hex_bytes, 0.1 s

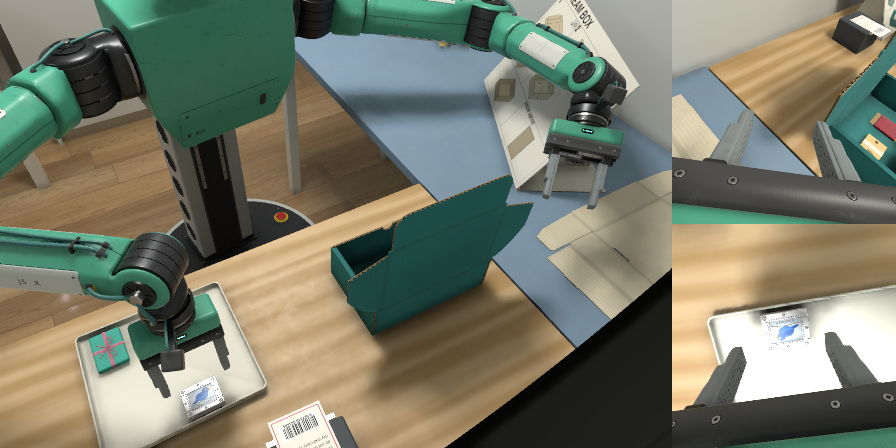R -201 713 352, 8 98 -16, -87 0 -49, 79. L 388 603 612, -30 49 -82, -93 3 36, 59. Base. Camera 1585, 1 74 67, 100 -1 0

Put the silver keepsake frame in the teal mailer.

7CD8078A77FE80080E47D800800800800800800758800800800
